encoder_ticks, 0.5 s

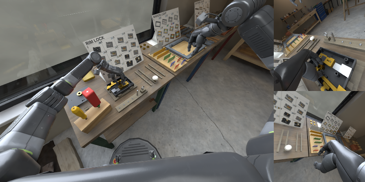R joints 89 63 -61 100 70 -86 33, 529 -346 282, -2 -2 -100, 100 0 -2, 14, tips 15 26 124, 16 67 125, 6 43 74, -10 40 66, -21 39 60. L joints 68 21 -61 57 99 -74 -60, 559 71 43, -12 -10 -99, -8 99 -9, 15, tips 14 -30 124, 25 -60 125, 6 -62 125, -10 -43 56, -22 -42 51. Torso joints 260. Base. Head -6 51. Camera 102 -9 558, 57 -6 -82, -10 -100 1
3065,2762,1350,3189,2849,1075,2425,14,15,26,124,16,67,125,6,43,74,-10,40,66,-21,39,60,2816,2293,1360,2698,3174,1202,1369,15,14,-30,124,25,-60,125,6,-62,125,-10,-43,56,-22,-42,51,260,0,0,2048,1983,2625

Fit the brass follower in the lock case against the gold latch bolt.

3065,2763,1350,3190,2849,1075,2425,14,15,26,124,16,67,125,6,44,73,-10,40,66,-21,39,60,2835,2301,1367,2720,3175,1183,1397,21,15,-28,124,26,-65,126,6,-63,125,-11,-43,56,-21,-42,52,260,0,0,2048,1984,2625
